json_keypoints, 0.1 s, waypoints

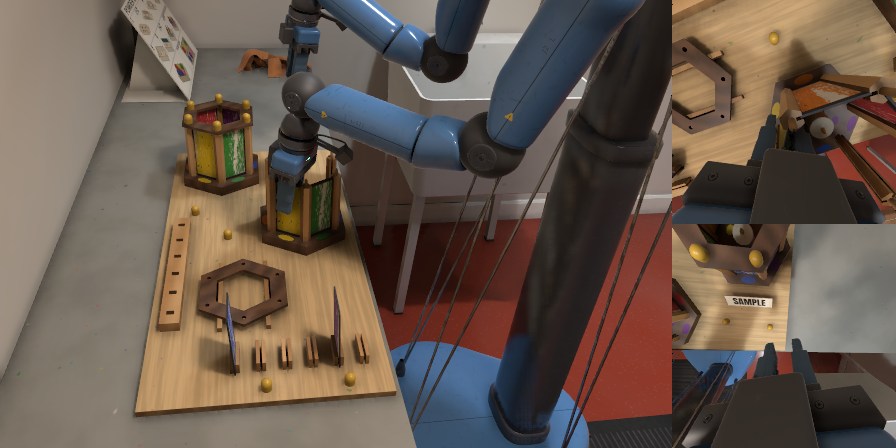R 425 -407 222, 14 -8 -99, 25 -96 11, 23. L 463 -55 109, 12 -7 -99, -50 -87 0, 23. Base. Camera 521 884 726, -13 -81 -58, -99 13 4
{"right": {"points": [408.5, -397.4, 340.2, 419.4, -386.3, 219.3, 430.2, -427.2, 224.0]}, "left": {"points": [448.5, -47.3, 228.1, 452.1, -73.7, 109.2, 473.1, -36.8, 109.2]}, "base": [0.0, 0.0, 0.000]}

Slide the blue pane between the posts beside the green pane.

{"right": {"points": [408.2, -398.5, 340.8, 419.0, -386.4, 220.0, 430.2, -427.1, 224.4]}, "left": {"points": [447.2, -47.4, 249.0, 452.7, -74.4, 130.3, 473.3, -37.2, 130.4]}, "base": [0.7, -0.6, 0.000]}
